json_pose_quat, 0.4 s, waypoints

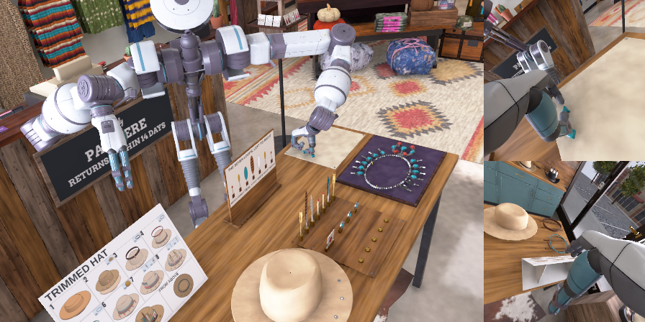R 719 -325 389, 0 0 -100, 100 0 0, 119, tips 21 -14 152, 30 130 154, 6 130 155. L 310 410 6, 0 -1 -100, 87 49 -1, 9, tips 24 -37 133, 26 -79 135, 9 -54 93. Base. Camera 1797 -195 1067, -81 17 -56, 27 96 -10
{"right": {"position": [0.719, -0.325, 0.389], "rotation": [0.000, 0.707, 0.707, -0.001], "gripper": 0.119, "thumb": [0.021, -0.014, 0.152], "index": [0.030, 0.130, 0.154], "middle": [0.006, 0.130, 0.155]}, "left": {"position": [0.310, 0.410, 0.006], "rotation": [0.000, -0.503, -0.864, 0.004], "gripper": 0.009, "thumb": [0.024, -0.037, 0.133], "index": [0.026, -0.079, 0.135], "middle": [0.009, -0.054, 0.093]}, "base": [0.000, 0.000, 0.000]}

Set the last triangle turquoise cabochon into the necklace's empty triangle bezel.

{"right": {"position": [0.720, -0.325, 0.388]}, "left": {"position": [0.310, 0.411, 0.003], "rotation": [0.001, -0.503, -0.864, 0.003], "gripper": 0.000, "thumb": [0.024, -0.042, 0.133], "index": [0.027, -0.071, 0.135]}}
